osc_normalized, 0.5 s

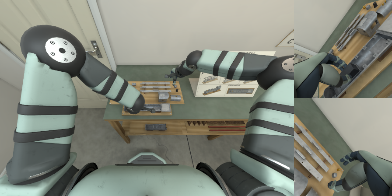R 596 -171 984, 0 -1 -100, 100 0 0, 58, tips 13 4 105, 20 74 105, 5 75 105, -8 34 55. L 434 44 919, 0 0 -100, -100 -2 0, 17, tips 12 -27 104, 20 -56 105, 5 -57 105, -8 -36 46. Base. Head 0 55. Camera 128 -1 1454, 57 0 -82, 0 -100 0

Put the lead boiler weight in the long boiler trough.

[0.000, 0.000, 0.000, 0.000, 0.000, 0.000, -0.43, 0.000, 0.000, 0.000, 0.000, 0.000, 0.000, 0.000, 0.000, 0.000, 0.000, 0.000, 0.000, 0.000, -0.004, -0.017, 0.000, 0.000, 0.000, 0.48, -0.010, 0.134, 0.045, 0.007, -0.075, 0.016, 0.004, -0.075, 0.026, 0.000, 0.000, 0.000, 0.000, 0.000, 0.000, 0.000, 0.000]
